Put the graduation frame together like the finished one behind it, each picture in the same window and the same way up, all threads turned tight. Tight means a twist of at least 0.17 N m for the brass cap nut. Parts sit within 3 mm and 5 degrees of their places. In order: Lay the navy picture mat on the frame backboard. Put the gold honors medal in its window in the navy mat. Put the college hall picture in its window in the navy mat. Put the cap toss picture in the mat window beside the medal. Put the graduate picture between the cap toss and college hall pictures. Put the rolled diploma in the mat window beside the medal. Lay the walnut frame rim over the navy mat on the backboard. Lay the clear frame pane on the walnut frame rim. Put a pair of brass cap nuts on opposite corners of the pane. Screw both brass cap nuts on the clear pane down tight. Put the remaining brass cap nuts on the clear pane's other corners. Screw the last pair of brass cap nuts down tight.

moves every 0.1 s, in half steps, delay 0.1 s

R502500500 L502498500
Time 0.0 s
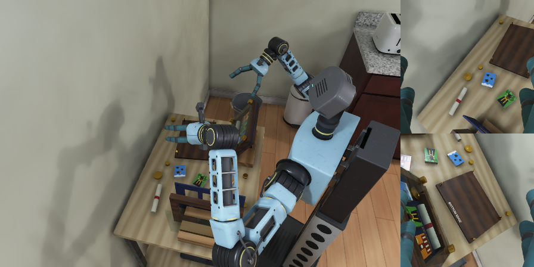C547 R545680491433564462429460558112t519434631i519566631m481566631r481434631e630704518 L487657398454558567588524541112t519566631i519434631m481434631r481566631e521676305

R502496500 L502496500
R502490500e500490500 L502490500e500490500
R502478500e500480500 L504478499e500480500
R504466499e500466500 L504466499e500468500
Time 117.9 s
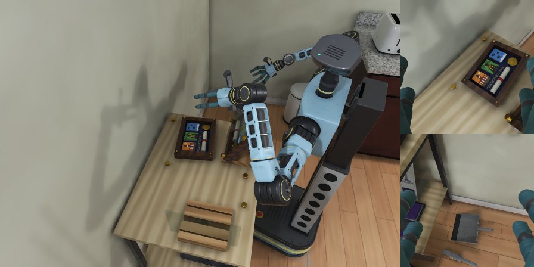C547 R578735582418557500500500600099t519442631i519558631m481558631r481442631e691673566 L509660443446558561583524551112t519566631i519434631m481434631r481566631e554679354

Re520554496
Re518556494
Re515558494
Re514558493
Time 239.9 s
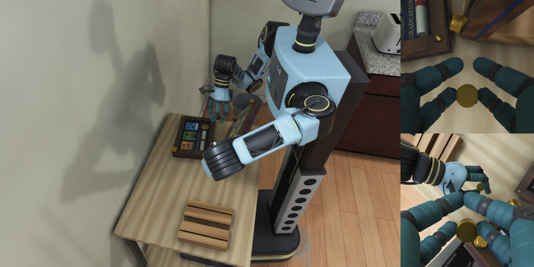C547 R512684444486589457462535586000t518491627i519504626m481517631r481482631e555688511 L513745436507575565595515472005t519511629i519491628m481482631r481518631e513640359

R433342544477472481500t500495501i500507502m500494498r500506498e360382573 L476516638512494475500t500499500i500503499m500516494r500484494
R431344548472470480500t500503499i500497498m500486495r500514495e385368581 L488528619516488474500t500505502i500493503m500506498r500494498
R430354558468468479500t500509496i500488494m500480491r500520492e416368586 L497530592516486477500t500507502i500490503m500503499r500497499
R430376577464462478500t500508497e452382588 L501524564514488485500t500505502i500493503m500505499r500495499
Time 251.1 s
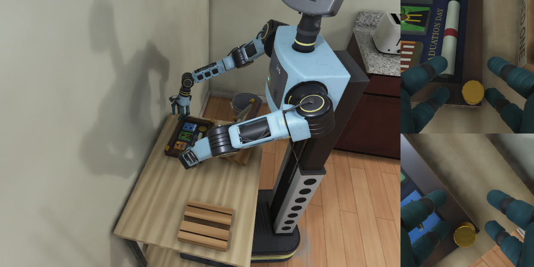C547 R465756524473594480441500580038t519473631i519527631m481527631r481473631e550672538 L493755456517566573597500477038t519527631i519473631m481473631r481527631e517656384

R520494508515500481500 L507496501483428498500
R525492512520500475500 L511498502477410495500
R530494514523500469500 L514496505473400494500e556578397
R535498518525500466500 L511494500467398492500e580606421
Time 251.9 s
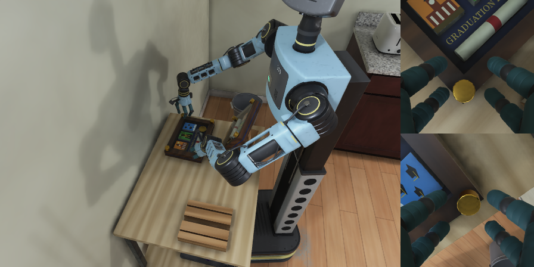C547 R473756528498600499440500580038t519473631i519527631m481527631r481473631e544671536 L494755455473585545585498553038t519527631i519473631m481473631r481527631e524666368

R495502512505406494500 L523506481431470445500
R490500507501392499500 L523506483437468448500
R489498506501388501500 L524504495457440458500
R487498502501392501500 L522502506479406473500
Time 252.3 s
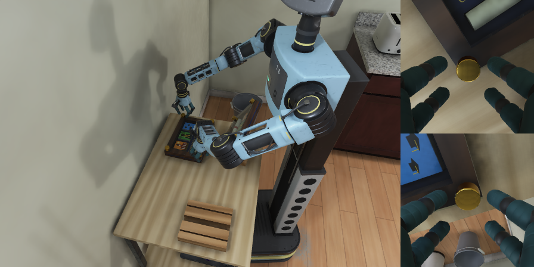C547 R472757531503600504413500550038t519473631i519527631m481527631r481473631e541670535 L496757451494599508573499568038t519527631i519473631m481473631r481527631e521663383

R490496502501420501500 L518500513492378488500
R493496499500452500500 L511500515498366496500
L505500518499360499500
R501498499 L502500518500366500500
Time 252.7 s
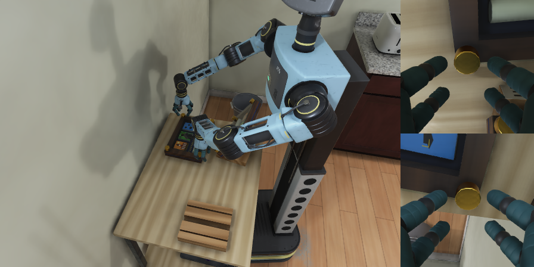C547 R470757532500600505400500504038t519473631i519527631m481527631r481473631e540668535 L499757452505600499526499596038t519527631i519473631m481473631r481527631e524665391

L501500514500400500500
hold
hold
hold
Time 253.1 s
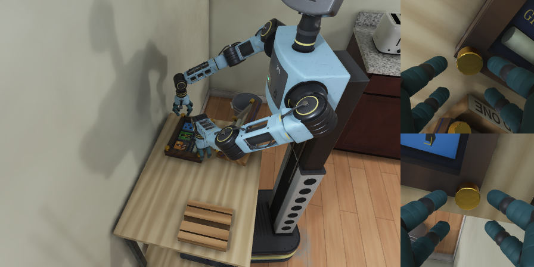C547 R470757532500600505400500501038t519473631i519527631m481527631r481473631e539668535 L499757455505600502467500594038t519527631i519473631m481473631r481527631e525667392

L501498499
hold
Rt500506500i500495500m500495500r500506500 Lt500494500i500505500m500505500r500495500
Rt500510500i500490500r500510500 L500498500t500490500r500490500
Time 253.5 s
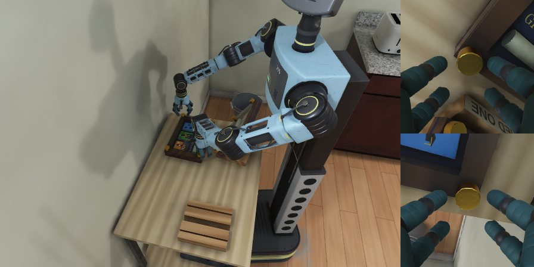C547 R470757532500600505400500501037t519473631i519527631m481527631r481473631e539668535 L499757455505600502465499594037t519527631i519473631m481473631r481527631e525667392

R501500499t500505500i500495500m500495500r500505500 L499498501t500495500i500505500m500505500r500496500
Rt500505500i500495500m500495500r500505500 Lt500495500i500505500m500505500r500496500
R501500499500506500500i500500501m500495500r500503500 L500498497499506501500t500501500i500505500m500505500r500497500
R508498497500542500500t500503499i500496499m500496499r500504499e499498499 L502498491499544501500t500498499i500503499m500503499r500498499
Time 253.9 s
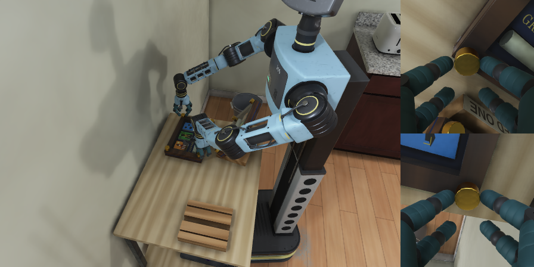C547 R470757532500600505400500501023t519481631i519520631m481520631r481481631e539668535 L499757456505600502466500594023t519519631i519480631m481480631r481519631e525666393

R515498495500584500500t500507497i500489496m500490496r500510496e503502500 L504498484499590501500t500494498i500508497m500508497r500492498
R520498493500620500500t500512495i500482492m500484493r500516493 L502498477500626500500t500489496i500515494m500514494r500486495
R521498489500636500500i500481493m500485494r500515494 L498498476500644500500t500488496i500518493m500516494r500484494
R519496485500642500500t500513496i500481493m500490496r500511496 L493498475500650500500i500518493
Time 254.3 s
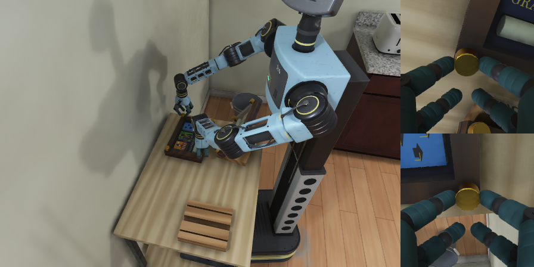C547 R472757531503600504414500550019t518483630i519518630m481507626r481494626e540669535 L499757453505600499519500598019t519517630i519482630m481492627r481507627e524665392

R516496482500644500500r500506498 L489498476500654500500t500488496i500519493r500493497
R513498480500644500500 L485498481500654500500
R509498478500644500500t500510496i500483494m500497499r500503499 L482498484500654500500
R505498477500646500500t500508497i500487495m500500501r500500501 L480498490500654500500
